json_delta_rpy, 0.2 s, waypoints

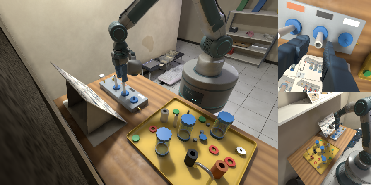R 538 -218 154, 0 0 -100, -1 100 0, 30. Base. Camera 857 328 569, -47 -61 -64, -77 63 -4

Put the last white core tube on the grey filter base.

{"arm": {"position": {"x": -5.2, "y": 22.8, "z": 30.6}, "rotation": {"roll": 0.1, "pitch": 0.1, "yaw": 4.5}}}
